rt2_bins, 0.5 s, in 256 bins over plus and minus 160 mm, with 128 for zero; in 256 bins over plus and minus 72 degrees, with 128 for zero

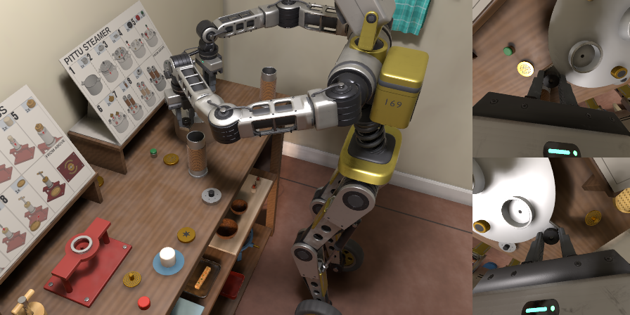R 558 -38 120, 0 0 -100, 83 -56 0, 29. L 540 177 119, 0 0 -100, -70 -72 0, 28. Base. Camera -80 1208 1051, 29 -68 -68, -92 -40 1

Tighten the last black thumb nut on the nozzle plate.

0 128 127 128 128 128 27 207 128 128 128 128 127 25 203 128 128 128
